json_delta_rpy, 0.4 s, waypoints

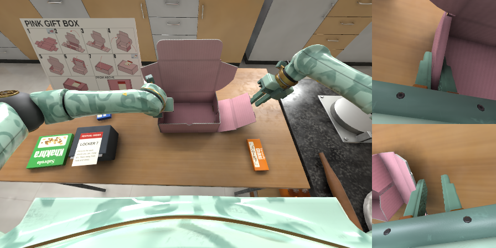R 512 -282 863, 0 38 -92, 0 -92 -38, 24. L 504 100 835, 50 1 -87, 1 -100 0, 9. Base. Head 0 60. Camera 140 0 1336, 50 0 -87, 0 -100 0

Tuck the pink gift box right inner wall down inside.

{"right": {"position": {"x": -0.2, "y": 50.3, "z": 46.1}, "rotation": {"roll": 7.4, "pitch": 0.0, "yaw": -0.5}, "grip": 0.44}, "left": {"position": {"x": 0.4, "y": -1.7, "z": -0.5}, "rotation": {"roll": -0.1, "pitch": 0.0, "yaw": 0.0}, "grip": 0.00}, "base": {"forward": -0.1, "left": 0.0, "turn_left": 0.0}, "head": {"pan": -0.1, "tilt": 0.0}}
